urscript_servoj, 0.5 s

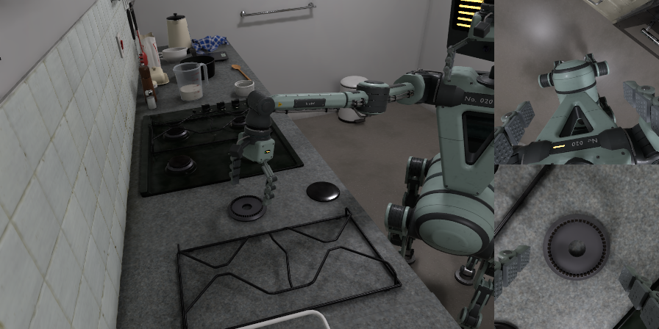R joints 104 8 90 29 86 88 161, 743 -484 44, 22 -7 -97, -30 -95 0, 116. L joints 152 13 -98 89 -29 98 -104, 329 -51 261, 0 0 -100, 0 -100 0, 116. Torso joints 287. Camera 1359 -59 614, -69 -48 -54, -53 85 -7
servoj([1.8075, 0.1342, 1.5783, 0.5007, 1.4971, 1.5417, 2.8013]) # right
rq_move(0) # right
servoj([2.6604, 0.2193, -1.7152, 1.5527, -0.5119, 1.7106, -1.8110]) # left
rq_move(0) # left
set_torso([0.287])

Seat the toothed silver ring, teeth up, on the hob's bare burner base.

servoj([1.8106, 0.1245, 1.5955, 0.5438, 1.5243, 1.4975, 2.6806]) # right
